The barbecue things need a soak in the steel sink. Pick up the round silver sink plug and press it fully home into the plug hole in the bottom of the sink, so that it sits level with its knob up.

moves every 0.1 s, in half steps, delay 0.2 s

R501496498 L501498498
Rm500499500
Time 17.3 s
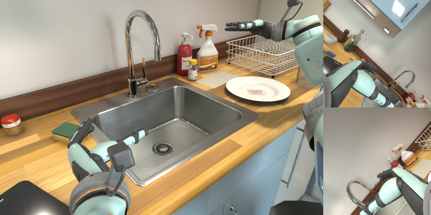C529 R555535448401496490490516598081t513490603i518589604m503590605e653582448 L479551329535502594594494465081t513510603i518411604m503411605e510610244

Ri498500500m500484499
R504498498i496500500m500463488 L504496498
Ri496500500m501452468
Ri497500500m502462462
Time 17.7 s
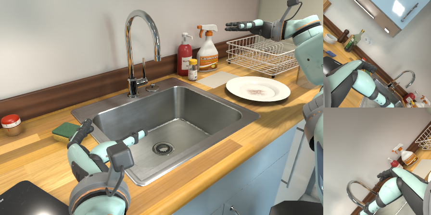C529 R555535448401496490490516598081t513490603i517589604m503581605e653582448 L479551329535502594594493465081t513510603i518411604m503411605e510610244

Rm502482471
hold
Rm500498494
Rm500500496
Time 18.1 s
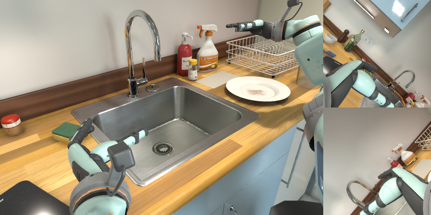C529 R555535448401496490490516598061t513490603i513589604m505537568e653582448 L479551329535502594594494465081t513510603i518411604m503411605e510610244

R490496510501500494500t500506501i499495501
R469496526502498485500t500511501i499489501
R451500541504498477500t500512501i500488501
R441504551504498472500t500513500i500487500
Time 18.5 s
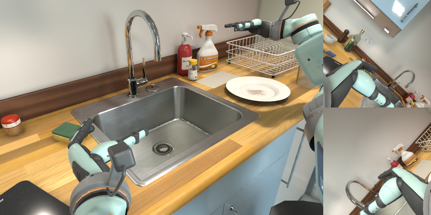C529 R552535451401502490490516598053t513494604i513584605m505537563e651579449 L480551329535502594594494465081t513510603i518411604m503411605e510610244

R438516557504498468500t500512500i500488500
R435528557505498466500t500512500i500488500
R436538556504500468500t500503500i500498500
R440548553506500469500t500506500i500495500m500500499
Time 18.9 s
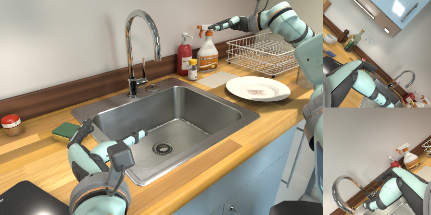C529 R539539462403523488491515598034t513507604i513570605m505537563e644572453 L479551329535502594594493465081t513510603i518411604m503411605e510610244

R445558549507500472500t500501500m500499500e450482515
R448564546506500473500t500503500i500495500e453488514
R449568545507502476500t500504500i500496500e455484511
R453570542506502478500t500504500
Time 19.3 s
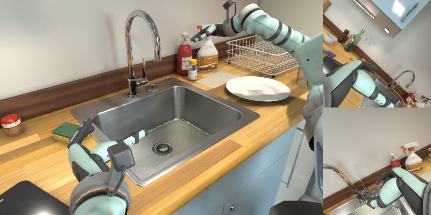C529 R524554475413547488494513599025t513513605i513564605m505536562e631565457 L479551329535502594594493465081t513510603i518411604m503411605e510610244

R454572541506500481500i500497500m500501500
R455574539507500483500t500507499i501492499m500500498
R455576539506500485500t500501500i500498500m500501500
R454576541507500488500i500502500
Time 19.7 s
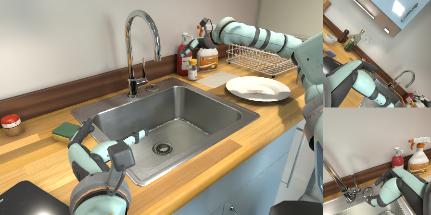C529 R515569483420559491495509599020t513516605i513561605m505536562e624562458 L479551329535502594594493465081t513510603i518411604m503411605e510610244

R456572542509500489500m500500501
R456568542508500491500
R455560539506500494500
R459550536505500496500
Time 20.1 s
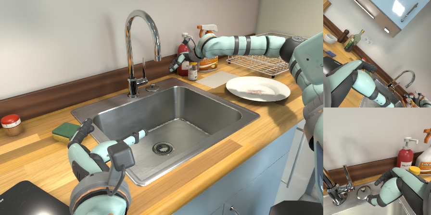C529 R504587493426567493495505600019t513517605i513561605m505537562e613558459 L479551329535502594594493465081t513510603i518411604m503411605e510610244

R465540533506500497500e433484487
R471530527e439484486
R481512517504502500500e457486487
hold
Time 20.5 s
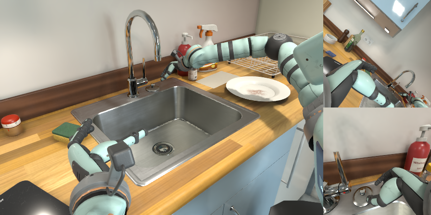C529 R494599502429570495495501600019t513517605i513562605m505536563e597554457 L479551329535502594594493465081t513510603i518411604m503411605e510610244

R503496499
hold
hold
hold
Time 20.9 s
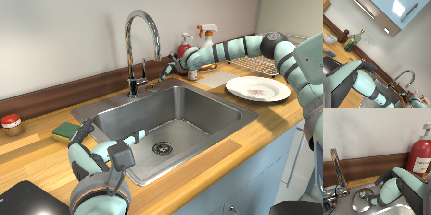C529 R493600503429570497496500600019t513517605i513562605m505536563e595553456 L479551329535502594594494465081t513510603i518411604m503411605e510610244

hold
R503492495
hold
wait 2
R490506494
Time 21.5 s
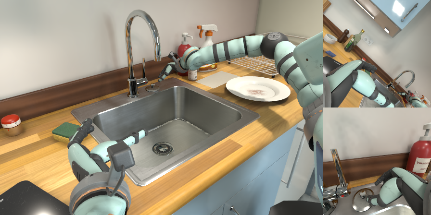C529 R494599503429570497496500600019t513517605i513562605m505536563e595553456 L479551329535502594594494465081t513510603i518411604m503411605e510610244

R479516493
R474520492
R474520492e454494483
R481518494e453496485
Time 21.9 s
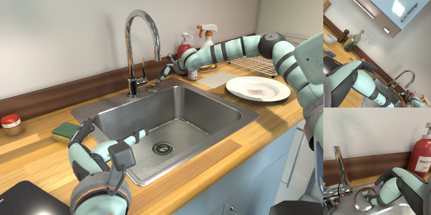C529 R491602502429570497495500600019t513517605i513562605m505536563e592553455 L480551329535502594594494465081t513510603i518411604m503411605e510610244

R486510497500500500500
R495504497
hold
R502496497
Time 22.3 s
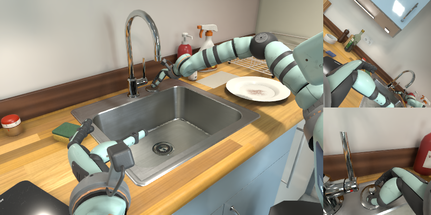C529 R486606502429570497495500600019t513517605i513562605m505536563e584552453 L479551329535502594594493465081t513510603i518411604m503411605e510610244

hold
Rt500504500i500498500
Rt500506500i500495500
R503498499
Rt500505500i500495500
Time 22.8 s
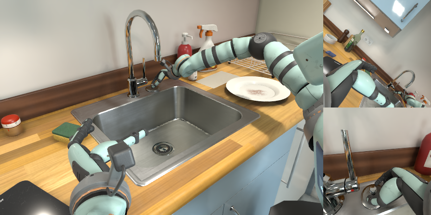C529 R485606501429570497495500600019t513518605i513561605m505536563e584553453 L479551329535502594594494465081t513510603i518411604m503411605e510610244

Rt500504500i500495500
Rt500504500i500495500
Rt500505500i500495500
Rt500503499i500497499
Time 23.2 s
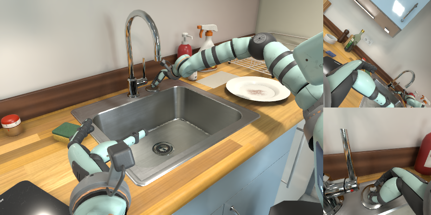C529 R485607502429570497495500600010t513524605i513556605m505536562e583553453 L479551329535502594594494465081t513510603i518411604m503411605e510610244

Rt500507498i501493498m500500498
R501492498t501511496i502490496m500500497
R502488497
R508478491t501512497i502489497m500500497
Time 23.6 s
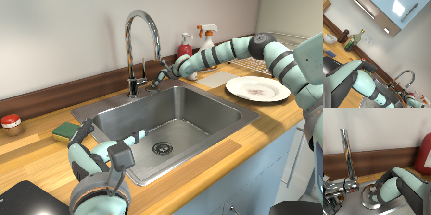C529 R485607502429570497495500600008t513525605i513554605m505536562e583553453 L479551329535502594594494465081t513510603i518411604m503411605e510610244

R512472486i501489497m500500497
R509480489t501511497
Rm500500497
hold
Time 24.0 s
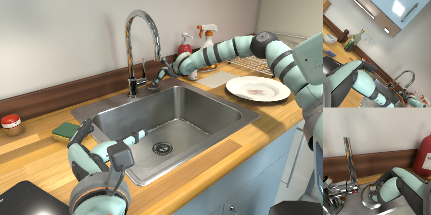C529 R487603500429570497496500600007t513526605i513554605m505537558e586551453 L480551329535502594593494465081t513510603i518411604m503411605e510610244

hold
R514490471502492497500m500500498
R527486444504486493500
R535494426506480490500
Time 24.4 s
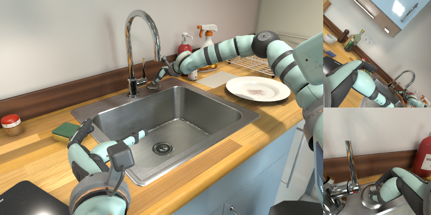C529 R486603500429571497495500600007t513526604i513554605m506537556e586551453 L479551329535502594594493465081t513510603i518411604m503411605e510610244

R535508414505474487500m500501498
R531528409506470485500
R527548412507468483500
R520564420505468482500
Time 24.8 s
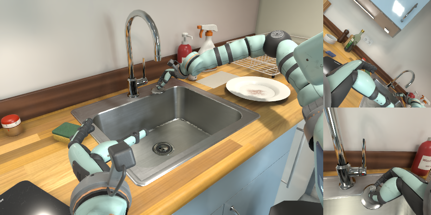C529 R493603485436576490481497598007t513526604i513554605m506537554e598552456 L480551329535502594594494465081t513510603i518411604m503411605e510610244

R516574428505470482500
R513580433505470482500
R510582439505472482500
R508574445504474484500e452502491
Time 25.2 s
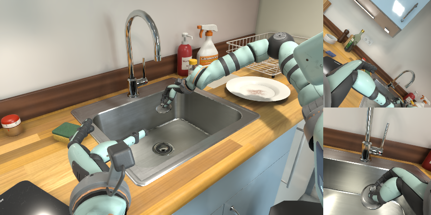C529 R498620466451585480456496590007t513526604i513554605m506538553e598553457 L479551329535502594594493465081t513510603i518411604m503411605e510610244

R509564452503478486500
R509548459504482489500
R507534467503484490500
R506516481501490494500
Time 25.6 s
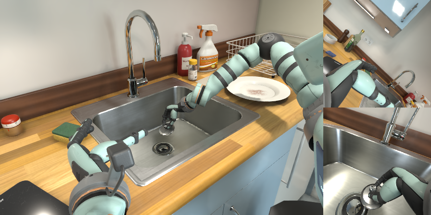C529 R500635455464590476441498581007t513526604i513554605m506538553e591554455 L479551329535502594594493465081t513510603i518411604m503411605e510610244

R504502493
hold
hold
hold
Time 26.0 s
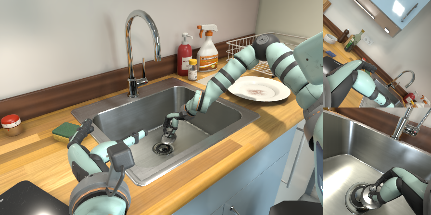C529 R501640451470592475435500576007t513526604i513554605m506538553e587554455 L479551329535502594594493465081t513510603i518411604m503411605e510610244

hold
R500496500
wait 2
R503494499
hold
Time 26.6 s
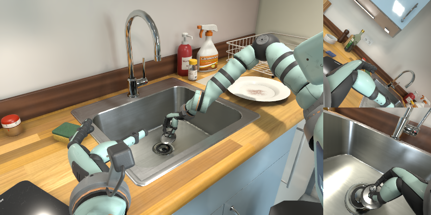C529 R501640451470592475435500576007t513526604i513554605m506538553e587554454 L479551329535502594594493465081t513510603i518411604m503411605e510610244

R501498498
R492506491
R485514482
R485520482
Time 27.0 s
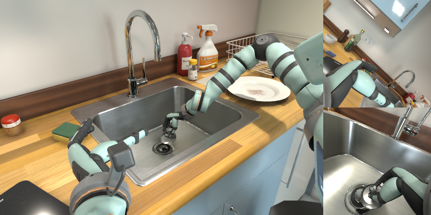C529 R500640451470592475435500576007t513526604i513554605m506538553e587554454 L480551329535502594594494465081t513510603i518411604m503411605e510610244

R490524485
R496524491
R500520496
R503514499t500511497
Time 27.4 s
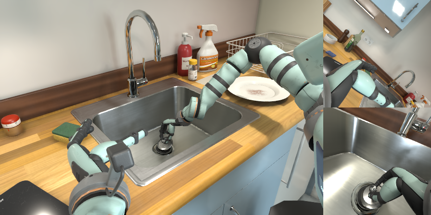C529 R497646448470592475435500576007t513526604i513554605m506538553e581556453 L479551329535502594594493465081t513510603i518411604m503411605e510610244

R503510499
R501504498
hold
hold
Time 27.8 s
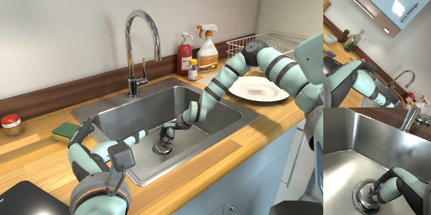C529 R497649448470592475435500576007t513526604i513554605m506538553e579558453 L480551329535502594594494465081t513510603i518411604m503411605e510610244

R499496497
R499492497
R498494496
hold
R499498497
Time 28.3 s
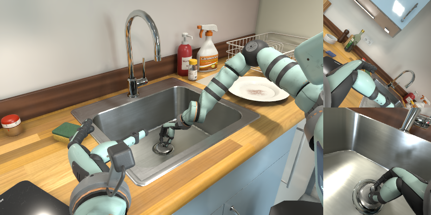C529 R497649447470592475435500576007t512526604i513554605m506538553e578558452 L479551329535502594594493465081t513510603i518411604m503411605e510610244

R499502497
hold
R501502498
hold
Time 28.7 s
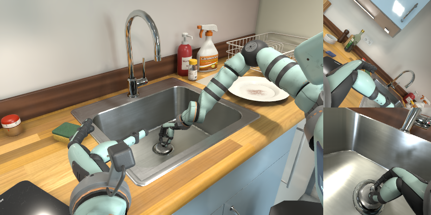C529 R496649447470592475435500576007t512526604i513554605m506538553e578558452 L480551329535502594594494465081t513510603i518411604m503411605e510610244

hold
Rt500508498i501492498
Rt500503499i500497499
Rt500499500i500501500
Rt500499500i500501500
Rt500498500i500502500
Rt500498500i500502500
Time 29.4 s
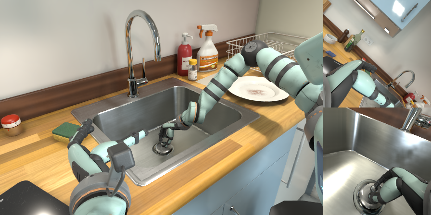C529 R496650447470592474435500576009t512525605i513555605m506538553e578559452 L479551329535502594594493465081t513510603i518411604m503411605e510610244

Rt500493500i500506500m500500501
Rt501490500i500510500m500499505
Ri500508500
Rm500500505
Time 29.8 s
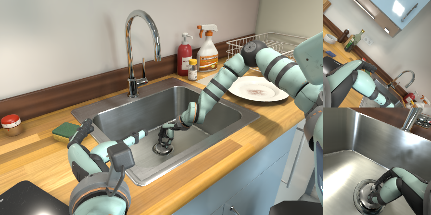C529 R496650447470592475435500576015t512521605i513559605m506538553e578559452 L479551329535502594594494465081t513510603i518411604m503411605e510610244

Rm500500505
Rm500500505
hold
R501502498
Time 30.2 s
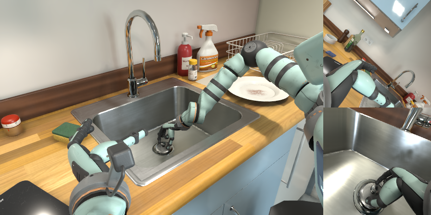C529 R496650447470592475435500576025t513514605i513565605m506537560e578559452 L479551329535502594594494465081t513510603i518411604m503411605e510610244

R501510498
R501512498
R503518499
R501524498
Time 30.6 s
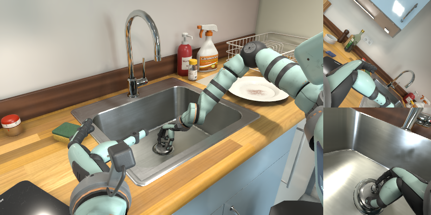C529 R496651447470592475435500576025t513513605i513565605m506537562e577559452 L480551329535502594594494465081t513510603i518411604m503411605e510610244

R501528498
R500530500t498500500
hold
R498522499t498502500i499497500
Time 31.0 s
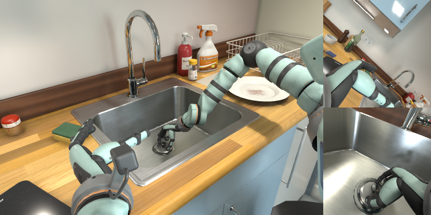C529 R497651447469592475435499576025t515514604i514566605m506537562e575559451 L480550328535501594594494465081t513510603i518411604m503411605e510610244

R498514499t498507500i499493500m500500498
R498506499t499511499i500489499m500500497 L499496506
R501502498i500490499
R502496497t499509499i500492499m500500497
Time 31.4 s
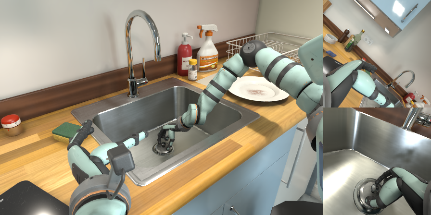C529 R496651447470592475435500576025t514513604i513565605m506537561e575559451 L479551329535501594594493465081t513510603i518411604m503411605e510610245

R505490496t499501500i500495500m500500497
R507482499t499497501i500499500
R510476503t500493501i500506501m500500504
R512472507t500492501i500507501
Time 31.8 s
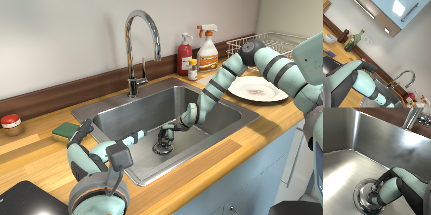C529 R496650447470592475435500576013t513522603i513558605m506537558e576558451 L479551329535502594594493465081t513510603i518411604m503411605e510610244

R511470509
R509480505
hold
hold
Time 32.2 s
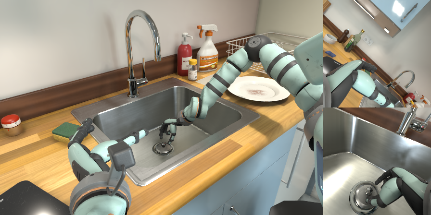C529 R498645449470592475435500576024t513514605i513565606m506537562e581554452 L480551329535502594594494465081t513510603i518411604m503411605e510610244

hold
R506468506497504505500t500495500i500504500
R507440516492506514500t500490500i500510500
R506424531487508518500t500485500i500515500
R502418545484510521500t500482499i500517499
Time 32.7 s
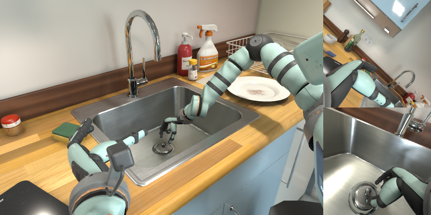C529 R499640450467591474437499577028t513512605i513567606m506537562e586553454 L479551329535502594593493465081t513510603i518411604m503411605e510610244

R496416555484512523500t500484498i500515498
R491418560483512525500
R492426555484510523500
R494434552486510520500
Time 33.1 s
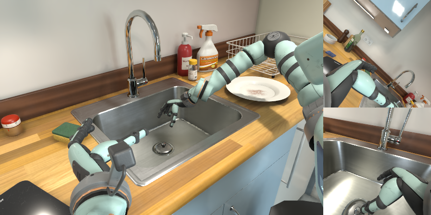C529 R498625459453582468442499582053t513495604i513584605m506537562e598553457 L480551329535502594594494465081t513510603i518411604m503411605e510610244

R495444541488508516500t500499500
R497454530493506512500
R499472518496504507500
hold
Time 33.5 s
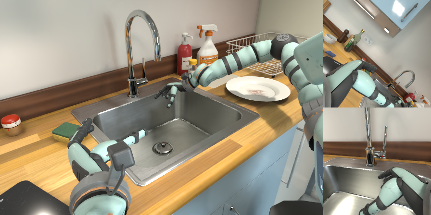C529 R496611470439570463448500585061t513490603i513589604m506537562e604556458 L479551329535502594594494465081t513510603i518411604m503411605e510610244

hold
hold
hold
hold
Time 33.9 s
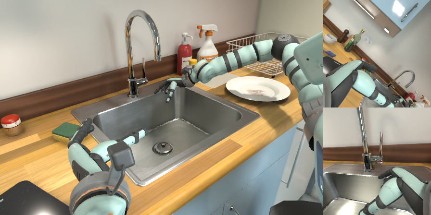C529 R495608473436567462450500586061t513489603i513589604m506537562e605556459 L479551329535502594594494465081t513510603i518411604m503411605e510610244

R505496496
hold
hold
R503494499
hold
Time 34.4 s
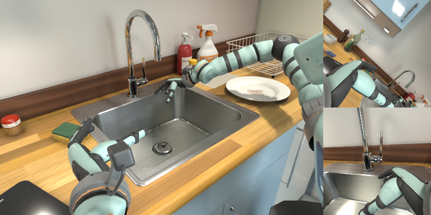C529 R495608472436567462450500586061t513489603i513589604m506537562e606556459 L479551329535502594594494465081t513510603i518411604m503411605e510610244

hold
hold
hold
hold
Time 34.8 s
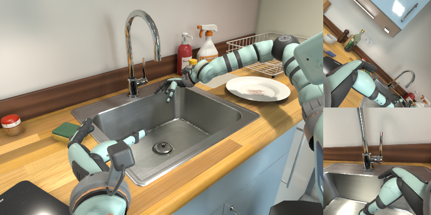C529 R495608472436567462450500586061t513489603i513589604m506537562e606556459 L479551329535502594594494465081t513510603i518411604m503411605e510610244

hold
hold
hold
hold
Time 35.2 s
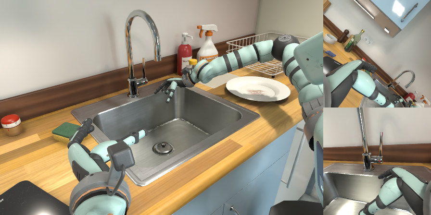C529 R495608472436567462450500586061t513489603i513589604m506537562e606556459 L479551329535502594594494465081t513510603i518411604m503411605e510610244

hold
hold
hold
hold
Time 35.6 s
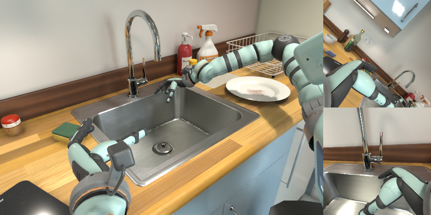C529 R495608472436567462450500586061t513489603i513589604m506537562e606556459 L479551329535502594594494465081t513510603i518411604m503411605e510610244

done
